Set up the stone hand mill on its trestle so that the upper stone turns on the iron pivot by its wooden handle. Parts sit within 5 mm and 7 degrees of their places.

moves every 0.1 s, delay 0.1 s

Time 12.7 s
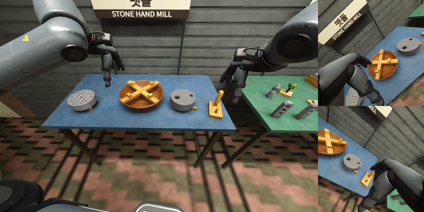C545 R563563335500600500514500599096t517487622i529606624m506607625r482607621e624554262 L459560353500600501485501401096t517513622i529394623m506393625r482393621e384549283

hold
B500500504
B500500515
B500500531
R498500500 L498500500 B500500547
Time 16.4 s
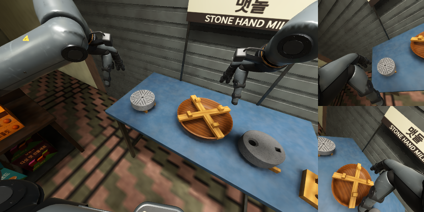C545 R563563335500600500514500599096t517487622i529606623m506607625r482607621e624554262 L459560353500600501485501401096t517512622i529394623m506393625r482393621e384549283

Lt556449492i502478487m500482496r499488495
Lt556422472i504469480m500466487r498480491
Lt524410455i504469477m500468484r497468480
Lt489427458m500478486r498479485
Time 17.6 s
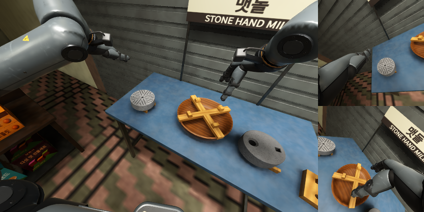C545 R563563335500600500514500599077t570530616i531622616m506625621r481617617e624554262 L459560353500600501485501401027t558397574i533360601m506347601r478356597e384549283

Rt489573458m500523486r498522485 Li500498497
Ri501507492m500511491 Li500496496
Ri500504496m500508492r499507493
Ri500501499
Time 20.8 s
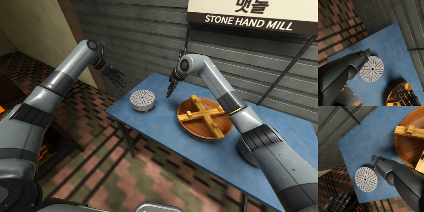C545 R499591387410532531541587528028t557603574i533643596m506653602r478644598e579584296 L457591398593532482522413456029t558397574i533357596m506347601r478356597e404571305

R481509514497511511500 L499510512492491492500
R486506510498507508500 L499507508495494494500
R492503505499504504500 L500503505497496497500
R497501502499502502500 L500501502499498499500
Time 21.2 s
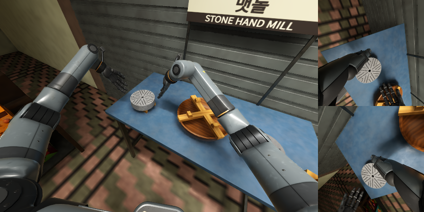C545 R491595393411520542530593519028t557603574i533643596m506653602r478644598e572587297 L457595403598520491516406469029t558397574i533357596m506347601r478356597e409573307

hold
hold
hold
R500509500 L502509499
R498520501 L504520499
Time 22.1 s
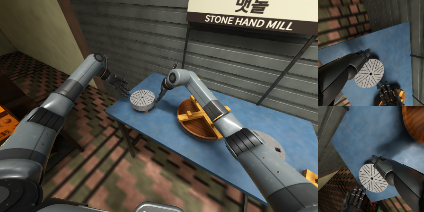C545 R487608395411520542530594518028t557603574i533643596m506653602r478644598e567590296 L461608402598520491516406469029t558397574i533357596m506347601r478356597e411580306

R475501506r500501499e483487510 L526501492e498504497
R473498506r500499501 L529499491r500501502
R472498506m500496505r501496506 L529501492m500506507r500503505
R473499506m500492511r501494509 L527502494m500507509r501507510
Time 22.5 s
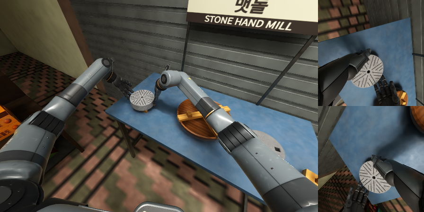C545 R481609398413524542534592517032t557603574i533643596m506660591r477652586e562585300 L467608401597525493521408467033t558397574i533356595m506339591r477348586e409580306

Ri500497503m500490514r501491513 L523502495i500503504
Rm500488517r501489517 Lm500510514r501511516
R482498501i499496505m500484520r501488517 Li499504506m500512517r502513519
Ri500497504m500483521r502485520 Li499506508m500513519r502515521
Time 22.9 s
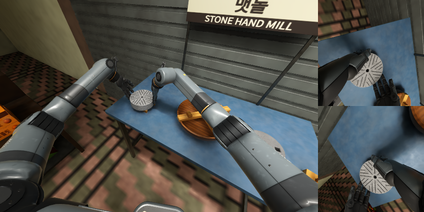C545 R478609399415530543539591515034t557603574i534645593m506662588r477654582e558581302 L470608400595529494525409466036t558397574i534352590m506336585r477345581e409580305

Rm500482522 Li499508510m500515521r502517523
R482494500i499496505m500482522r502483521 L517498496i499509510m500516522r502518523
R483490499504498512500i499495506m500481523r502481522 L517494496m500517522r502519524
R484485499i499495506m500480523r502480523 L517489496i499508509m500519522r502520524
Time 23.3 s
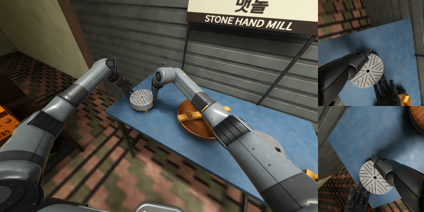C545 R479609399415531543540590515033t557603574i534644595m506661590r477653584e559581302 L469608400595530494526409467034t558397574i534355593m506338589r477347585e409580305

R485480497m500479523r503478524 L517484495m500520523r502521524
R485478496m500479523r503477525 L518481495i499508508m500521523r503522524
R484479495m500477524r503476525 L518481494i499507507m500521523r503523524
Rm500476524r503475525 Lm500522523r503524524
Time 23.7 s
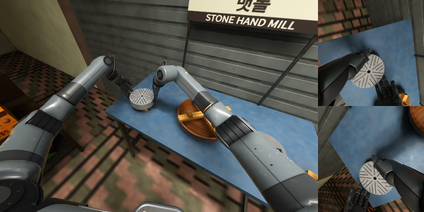C545 R480606398415530543539591515031t557603574i533642598m506659594r477651587e561581301 L468605400596529493525409468031t558397574i533358597m506341593r477350589e408578304

R481486497m500478522r503474525 Lm500524524r503525524
Rm500477523r503474526 Lm500525524r503527524
Ri500499501m500476523r503473526 Lm500526525r503526524
Rm500475523r503472526 L522491493m500528525r503527524
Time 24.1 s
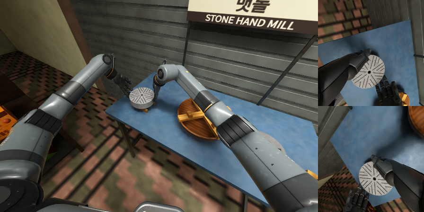C545 R481606398415530542539591516029t557603574i533641599m506658595r477650589e561580301 L467605400595529493526409468030t558397574i533359598m506343596r478352592e408578304

R480486496i500500499m500474524r503472526 L523490493i500503503m500529525r503527523
R480482495504498512500i500501499m500473524r503471527 L523486491i500502502m500530525r503528523
R480476492504496512500i500502498m500472524r503471526 L522481489498500488500i500501502m500530525r503529523
R479467486503494512500i500502498m500471524 L520472482498498488500i500500501m500531525r503529523
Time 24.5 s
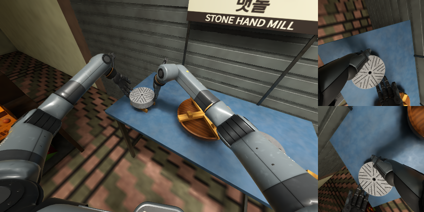C545 R481604398414531542540590516029t557603574i533641598m506656598r478649591e562580301 L467603399595530494527409468028t558397574i533361600m506345598r478354595e407577303

R478460478503493512500m500471524r503470526 L518465474499496487500i500499500m500531525
R476456468504492513500m500470524r503470525e511504497 L515459465500495487500i500499499m500531524r503529523
R476456461503490513500r503469525e514504496 L514459457499494487500i500497497m500531524
R476460460503490513500e510509495 L515463457499494487500i500497496r503528522
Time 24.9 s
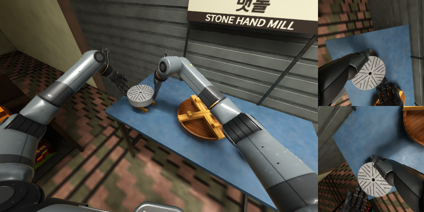C545 R481595391412531535539590518028t557603574i533642597m506654600r478647594e567578301 L465594392595530502529409469027t558397574i533360600m506347601r478355596e398576296

R476467463503491512500m500471523r503470524 L516471460499495487500
R476475471502492512500r503470524 L517478469499497487500i500498497r503527521
R477482479502494513500 L518484478499499487500i500498497
R479487486 L520489487m500529522
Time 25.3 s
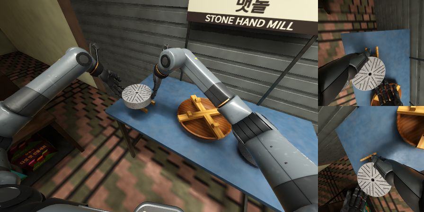C545 R479584377409532525537590522028t557603574i533642597m506653602r478645596e573577301 L463583377595530512532409473027t558397574i533359599m506348602r478356597e387571283

R480489491r503470523
Rm500472521 L521492496
hold
hold
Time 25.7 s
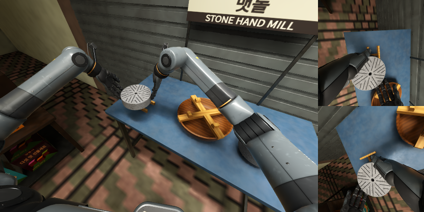C545 R479583375408531524537590523028t557603574i533642597m506652602r478645596e573577300 L462583375595530512532409474027t558397574i533359599m506348602r478356597e386571282

Lm500528522 B500500494
Rm500473521 Lr503526521 B500500483
B500500469
R483491494 L524492497m500529522 B500500456
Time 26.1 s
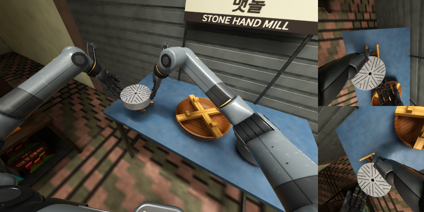C545 R479583375408531524537590523027t557603574i533642597m506652602r478645596e574577301 L462583375595530512532409474028t558397574i533359599m506346601r478355596e387571283

Rm500474520 L525492497 B500500445
Lr503526521 B500500437
R482490493 L523492496r503526521 B500500431
B500500427
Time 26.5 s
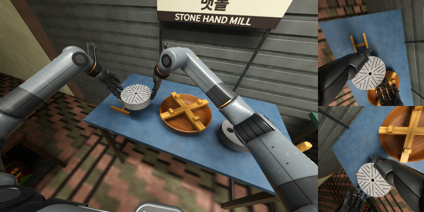C545 R479583376408531524537590523028t557603574i533642597m506652602r478645596e573577300 L463583375595530512532409475028t558397574i533359599m506347601r478355597e386571283

Rm500475520 B500500425
Lm500530523 B500500425
B500500427
Rm500475519 Lr503526520 B500500432
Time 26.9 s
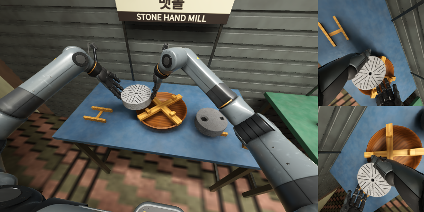C545 R480583376408531524537590523028t557603574i533642597m506652602r478645596e573577300 L463583375595530512532409475028t558397574i533359599m506347601r478355597e386571283

B500500440
Rm500476519 B500500449
R478490493 Lr503526520 B500500460
R477490493 L519492496 B500500472
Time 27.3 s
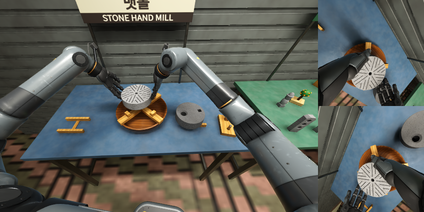C545 R480583376408531524537590523028t557603574i533642597m506652602r478645596e573577300 L463583375595530512532409474028t558397574i533359599m506347601r478356597e386571283

L518492496 B500500485
R476490493m500477519 L517492495
R476490493501498513500
L519492496501501488500
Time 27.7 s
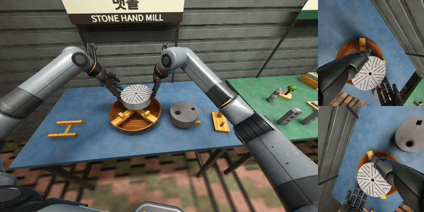C545 R479583376408532524537590523028t557603574i533642597m506652602r478645596e573577301 L462583375595530512532409474028t558397574i533359599m506347601r478356597e386571283

hold
Rm500477519 Lm500529522
hold
hold
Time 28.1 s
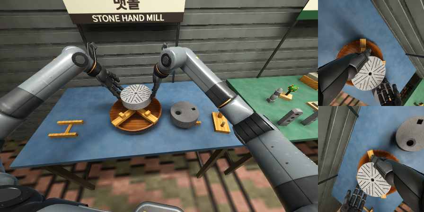C545 R479583376408531524537590523028t557603574i533642597m506653602r478645596e573577301 L462583375594531512533409474027t558397574i533359599m506347601r478356597e386571283

hold
R478494492 L518496495
R476498492 L517500494
R473502491r503471522 L514505493
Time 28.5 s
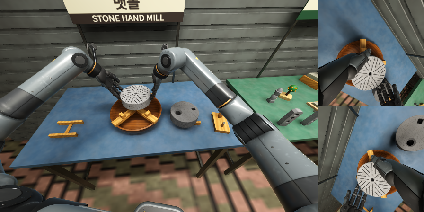C545 R478584375408531524537590523028t557603574i533642597m506653602r478645596e573577300 L462584375594531512533409474027t558397574i533359599m506347602r478356597e386571282

R472504491 L513507493500501486500
R473505491m500478519 L514508493r503526520
R475504491 L517506494
R477503492501499513500 L519504495
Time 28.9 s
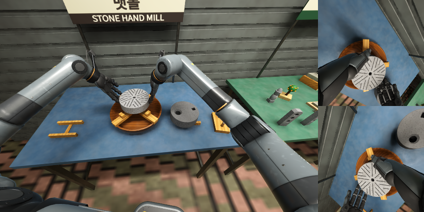C545 R476590374408532524537590523028t557603574i533642597m506653602r478645596e572580300 L459590374595530512532409474028t558397574i533359599m506347601r478356597e385573279

R479502493m500478519r503470523 L521504496
R480501494m500478518 L521504496
R481501494 L519503497
R482499494 L518501497
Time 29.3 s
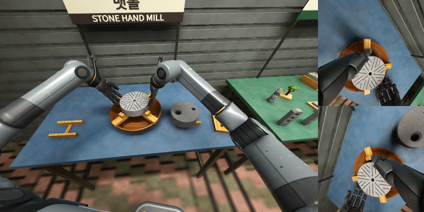C545 R475596374408532524537590522028t557603574i533642597m506653602r478645596e572583299 L459595374595529512532409474027t558397574i533359599m506347602r478356597e385575278

R483496494m500478518r503470523 L518499497r503526520
hold
L519497497m500527521
R481495495m500480516
Lm500526520
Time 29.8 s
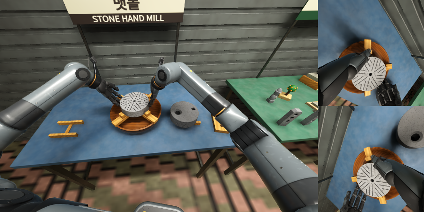C545 R476596374408532524537590523027t557603574i533642597m506651603r478643598e572583299 L458596374595530512532409473027t558397574i533359599m506349603r478357599e385575278

R482495495m500481516 L519497497m500525519r503524519
R487495494r503472520 L514497498
R494494494m500482515r503473520 L507497498m500524519r503523518
R505494494m500484514e509519488 L496496499m500522517r502521517
R515492494501499511500m500485512e515518486 L485494500m500522516r502521515
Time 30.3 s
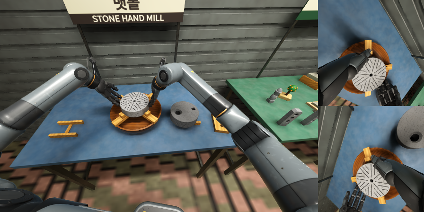C545 R478597373407530523535591523025t557603574i533642597m506647608r479639603e575585296 L456596374595527512530408474024t558397574i533359599m506354608r479362604e384576276

R520487494m500490508r502480513e516512488 L475486503
R520484496m500496502r501490506 L468480508m500510506r501509505
R515481499m500511491r500501500 L464473514500500497500m500495497r499492495
R509477502m500515487r498520486 L463466518m500482487r498481487
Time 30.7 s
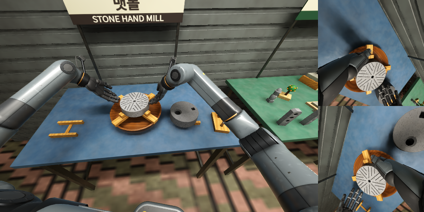C545 R486591373405523523528593524019t558603574i533642597m506635617r481619617e581587295 L444590377597520511523406473015t558397574i533359599m506373622r481380617e383574277

R506474502m500514488r498523482 L464462519m500481485r498482487
R506474501m500509491r498517485 L466463518m500486488r499487489
R505478500r499509491 L473469514501500500500m500490491
R503485500 L481478510m500494494r500497496
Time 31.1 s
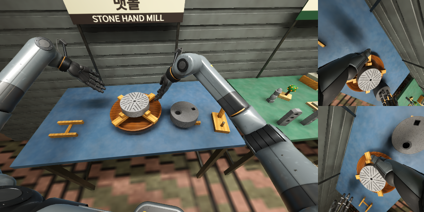C545 R489580373405521523527593524027t558603574i533642597m506651603r478641600e582582296 L429574385597519511522406473025t558397574i533359599m506353607r479360602e386567285

R502492500 L490489506m500496496r499495494
Rr500501499 Lm500498498r500497496
hold
hold
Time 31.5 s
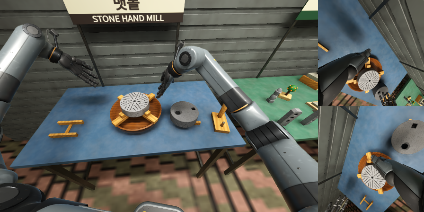C545 R490577373405521523527593524028t557603574i533642597m506653602r478644597e582581297 L425570387597519511522406473028t558397574i533359599m506347602r478355597e387566287

Rt504498501i500499502
Rt519481511i499491510m500494506r500498502
Rt522453530i498481518m500483515r501489510
Rt501424544i497473521m500469519r502483515
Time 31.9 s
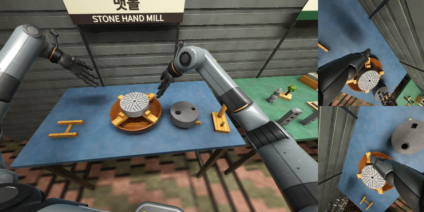C545 R490577373405521523526593524036t573588584i532635606m506647608r478641600e582581297 L425570387597519511522406472028t558397574i533359599m506347602r478356597e387566287

Rt458408541i497474517m500468516r503473519
Rt441424522i498480510m500470509r502476514
Rt452454505i499489505m500483504r502482508
Rt476479497r501489504
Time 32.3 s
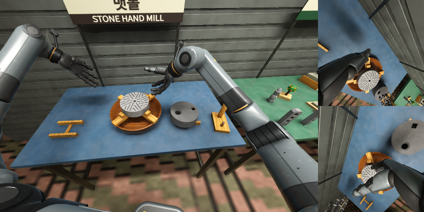C545 R490577373405521523526593524096t526494624i529607623m506609624r481612619e582581297 L425570387597519511522406472028t558397574i533359599m506347602r478356597e387566287

Rt490493498
Rt496497499
Ri500497501m500499500r500498500
R504500502500500498500t499505502i499490502m500494500r501493500
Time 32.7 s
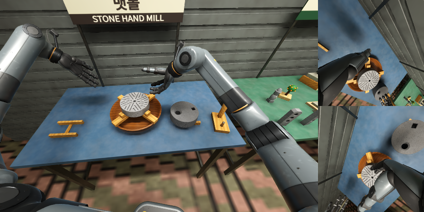C545 R490577373405521523526593524096t517487622i529606624m506607625r482607621e582581297 L425570387597519511522406472028t558397574i533359599m506347602r478356597e387566287

R511501504500499495500t500511502i499485501m500488500r501488500
R522503507500498491500t500511501i499487500m500488500r501488500
R533504510500497487500t500512501i499490500m500488500r501488500
R541505510500496484500i499490500m500488500r501488500e511484501
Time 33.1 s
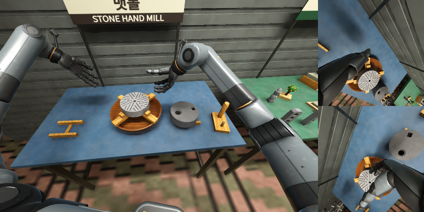C545 R497579375407531521535590525080t517496623i528591625m506596625r483595621e584578297 L425570387597519511522406472028t558397574i533359599m506347602r478356597e387566287

R545506509500496483500t500504499i499488500m500488500r501488500
R546507506500496482500t500503498i499489500m500488500r501488500
R546507503500496481500t500507499i499489500m500488500r501488500
R546507500500496481500t500510500i499488500m500488500r501488500
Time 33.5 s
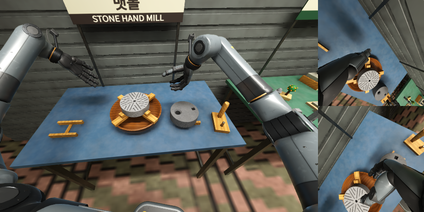C545 R520583379419557515559576528056t517506624i526576625m506579625r485578621e592569297 L425570387597519511522406472028t558397574i533358598m506347602r478356597e387566287

R546507498500496482500t500511500i499494500m500488500r501488500
R545509495500496482500t500511500i499494500m500495500r500495500
R545509493500495482500t500511500m500495500r500496500
R544509491500495481500t500511500m500497500r500498500e517491489
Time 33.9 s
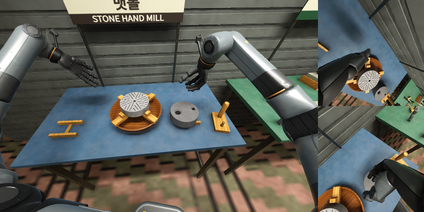C545 R538587377434575511574560532035t517517624i525568625m506569625r486568621e598564294 L425570387597519511522406472028t558397574i533358598m506347602r478356597e387566287

R543509488500496481500t500503499i500496499m500497499e517495487
R542509485500496482500t501515496i499490497m500494498
R542509483499496482500t500504500i500500499m500499500
R541510481499496482500t500509499i500497500m500498500
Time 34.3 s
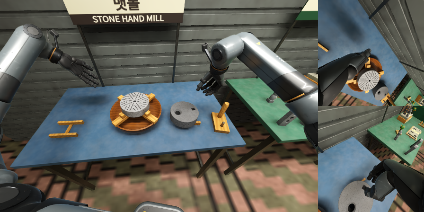C545 R558592371457590507585537537018t518529622i525561623m506564624r486566621e606561288 L425570387597519511522406472028t558397574i533358598m506347602r478356597e387566286

R539510479500496482500t501514496i500494498m500496499
R537511477500496482500t499500500i500501500m500501500
R537512475500496481500t499494502i500505501
R534513474500496482500t499489503i501508502m500504501
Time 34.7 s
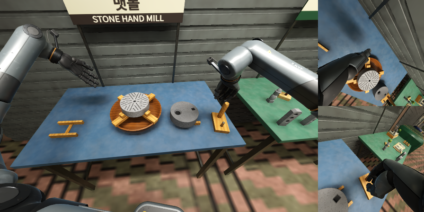C545 R578597360487599506590509543013t517534622i525562623m506564624r486566621e617556276 L425570387597519511522406472028t558397574i533358598m506347602r478356597e387566287

R531514473499496483500
R524513477499497486500
R515509485500498491500
R508506492500499495500 Li500498498
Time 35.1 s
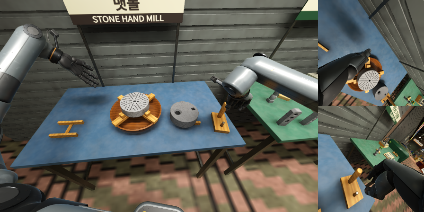C545 R590603351507600505587491548022t517528623i525566624m506566624r486566621e622554268 L425570387597519511522406472028t558397574i533358598m506347602r478356597e387566287

hold
Li500498497
hold
Li500501500
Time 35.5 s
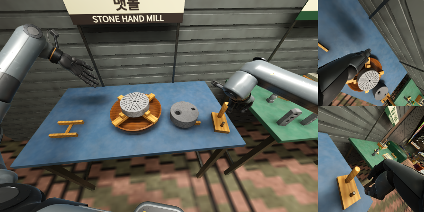C545 R591603350509599505587490548022t517528623i525566624m506566624r486566621e622554267 L425570387597519511522406472029t558397574i533356595m506347602r478356597e387566286

R500507500 Li500501501
R500518502
R501531502
R501543501
